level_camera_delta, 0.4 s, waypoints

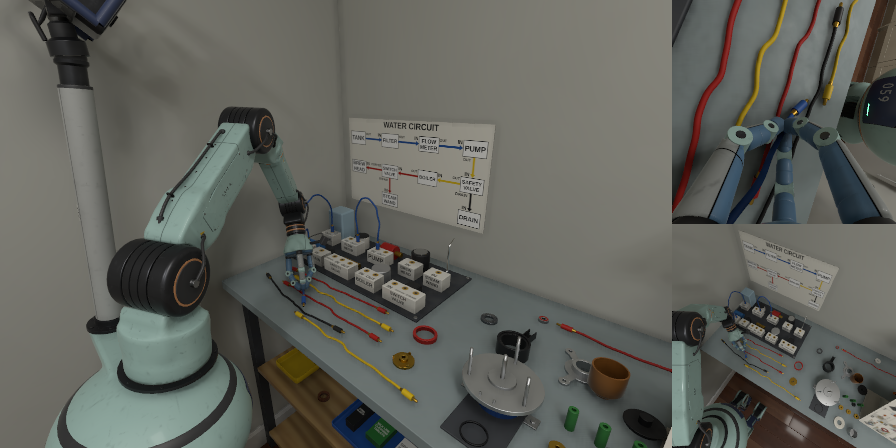R -128 555 906, 11 81 -57, -78 -28 -56, 2, tips 0 -7 148, 5 4 147, -11 7 148. Base. Camera 590, -2 38 93, 100 5 0

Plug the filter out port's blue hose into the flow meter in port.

R495492510505502500515t500520488i478487483m526485483
